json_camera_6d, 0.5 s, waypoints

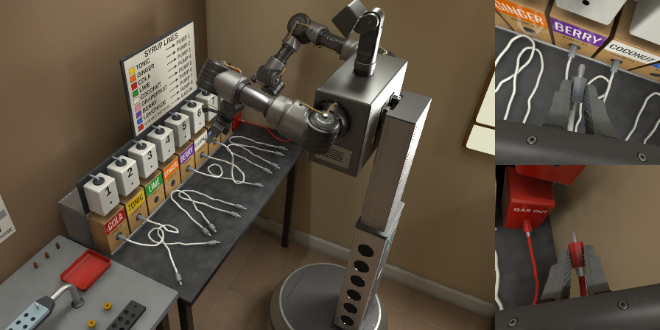R 60 -332 2146, -26 2 97, 37 -92 12, 17. L -152 -106 1840, -46 57 67, 37 -57 74, 17. Camera 1295, 1 -78 -62
{"right": {"position": [0.060, -0.332, 2.146], "rotation": [-0.891, -0.392, -0.230, 0.373, -0.920, 0.123], "gripper": 0.017}, "left": {"position": [-0.152, -0.106, 1.840], "rotation": [-0.807, -0.588, -0.053, 0.367, -0.569, 0.736], "gripper": 0.017}}

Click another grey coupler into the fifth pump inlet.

{"right": {"position": [-0.008, -0.354, 2.166], "rotation": [-0.902, -0.332, -0.277, 0.334, -0.942, 0.043], "gripper": 0.000}, "left": {"position": [-0.220, -0.111, 1.847], "rotation": [-0.768, -0.641, 0.004, 0.463, -0.549, 0.696], "gripper": 0.000}}
